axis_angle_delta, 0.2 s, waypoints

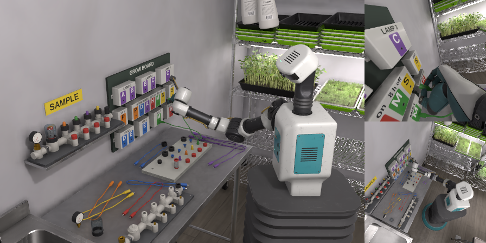R 498 -703 229, 65 -47 -59, -59 -81 0, 1, tips 19 34 106, 19 56 108, 6 45 62, -10 43 56, -22 42 51. Base. Camera 411 1253 975, 1 -92 -40, -100 -1 0

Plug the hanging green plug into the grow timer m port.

position: 1.5 2.0 -0.7; rotation: 0.61 0.79 -0.06 9.0; gripper: 0.0; thumb: 0.0 1.1 -0.6; index: 0.2 -1.1 -0.7; middle: 0.0 0.0 0.1; ring: 0.0 0.0 0.0; little: 0.0 0.0 0.0
base: 0.0 0.0 0.0
